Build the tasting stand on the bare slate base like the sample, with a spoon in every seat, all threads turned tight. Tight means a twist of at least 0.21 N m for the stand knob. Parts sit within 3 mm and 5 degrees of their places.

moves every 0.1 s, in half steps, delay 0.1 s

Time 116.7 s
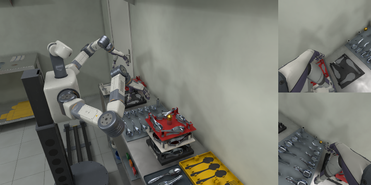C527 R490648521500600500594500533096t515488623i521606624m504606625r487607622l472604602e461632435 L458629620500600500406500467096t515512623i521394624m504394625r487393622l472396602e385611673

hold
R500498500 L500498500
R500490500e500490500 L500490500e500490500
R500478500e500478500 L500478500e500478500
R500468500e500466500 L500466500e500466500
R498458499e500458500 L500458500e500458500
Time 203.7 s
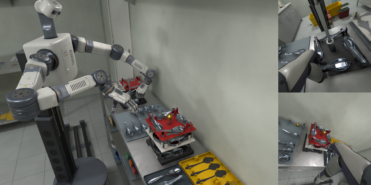C527 R473637469500600500600500494096t515488623i521606624m504606625r487607622l472604602e389587411 L493698618500596527580483558013t515473624i516433626m507458573r491461568l479461559e451607636

hold
Rm500499500 Lr500499499
Ri498500500m500485500r500492501l500499501
Ri496500500m500453485r500462496l502480507
Ri495500500m501445465r502437471l505448498
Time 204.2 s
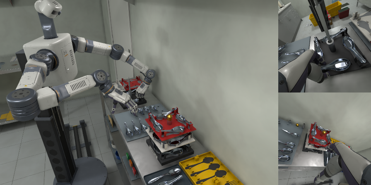C527 R473637469500600500600500494096t515488623i520606624m504597625r487602622l472603603e389587411 L493698618500596527580483558014t515474624i515433626m507457574r491460566l479461559e451606636

Rm502458453r502446450l507437471
Ri498500500m502482464r502473451l505458452
Rr501495472
Rm501498494l500500484
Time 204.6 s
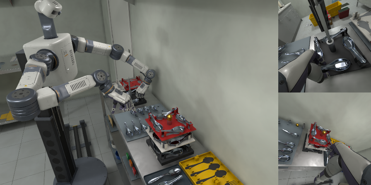C527 R473637469500600500600500494072t515488623i516605624m506544576r490540569l478538565e389587411 L493698618500596527580483558014t515474624i515433626m507457574r491460566l479461559e451606636

Rl501500498
Rr500500499l501500498 L500490500t500505500i500495500
Rl500501497 L500474500
L498446502
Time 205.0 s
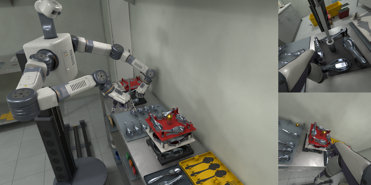C527 R473637469500600500600500494072t515488623i516606624m507543574r490540567l479538562e389587411 L493697618500596527580483558018t515476624i515430626m507457574r491460566l479461559e451606637

L492414501
L482384501e484424568
L469360504e476412577
L461354504e469412574
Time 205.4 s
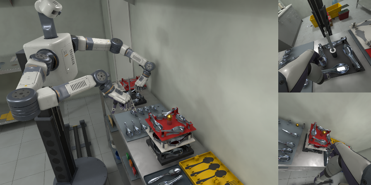C527 R473637469500600500600500494072t515488623i516606624m507543574r490540566l478539560e389587411 L491679618501596527580483558022t515479624i515428626m507457574r491460566l479461559e449597646

L459354502e466420564
L464370501
L469394502
L477420503
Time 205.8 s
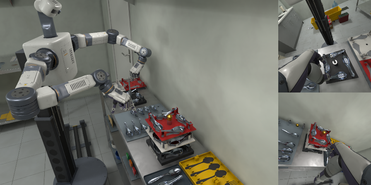C527 R473637469500600500600500494072t515488623i516606624m507543574r490540566l478539560e389586411 L483651618501596527580483558022t515479624i515428626m507457574r491460566l479461559e442579661

L486442502
L492466501
hold
hold
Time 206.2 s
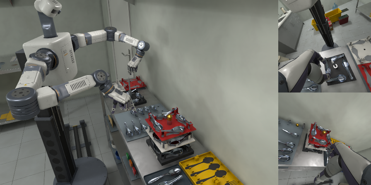C527 R473637469500600500600500494072t515488623i516606624m507543574r490540566l478539560e389586411 L481642619500596527580483558022t515479624i515428626m507457574r491460566l479461559e439576663

hold
B500500501
B500501508
B499503521
B498505536
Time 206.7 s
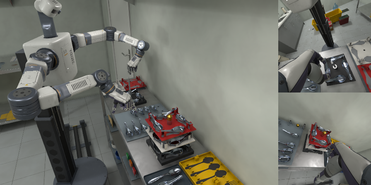C527 R474637470500600500600500495072t515488623i516606624m507543574r490540566l478539560e390586411 L480642620500596528579483559022t515479624i515428626m507457574r491460566l479461559e439576664

B497507550
B496509561
B496510569
B497511574
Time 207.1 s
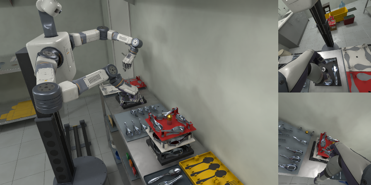C527 R484637493500600500599500511072t515488623i516606624m507543574r490540566l478539560e407586420 L466643642495596527569483571022t515479624i515428626m507457574r491460566l479461559e422576677

B498511574
B498511572
B499510565
B500509557
